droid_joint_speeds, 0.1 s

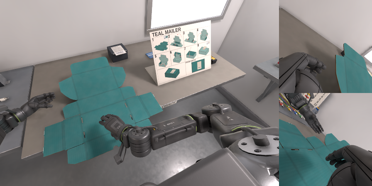R joints 36 40 -82 132 -15 -68 70, 400 -12 47, 38 18 -91, 82 40 42, 81, tips 13 -11 103, 18 89 104, 3 90 105, -11 91 103, -24 88 86. L joints 48 33 -48 43 141 -53 -7, 650 203 75, -5 -99 -15, -99 3 16, 79, tips 13 6 104, 18 -85 105, 3 -85 105, -11 -85 103, -23 -84 88. Torso joints 752. Base. Camera 124 -31 569, 60 -27 -76, -41 -91 0

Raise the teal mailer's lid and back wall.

[0.03, 0.01, 0.02, -0.07, 0.07, 0.08, 0.01, 0.00, 0.000, 0.000, 0.000, 0.000, 0.000, 0.000, 0.000, 0.000, 0.000, 0.000, 0.000, 0.000, 0.000, 0.000, 0.000, 0.09, -0.12, -0.02, -0.26, -0.01, -0.09, -0.06, 0.02, 0.000, 0.000, 0.000, 0.000, 0.000, 0.000, 0.000, 0.000, 0.000, 0.000, 0.000, 0.000, 0.000, 0.000, 0.000, 0.000, 0.099, -0.036, -0.02]
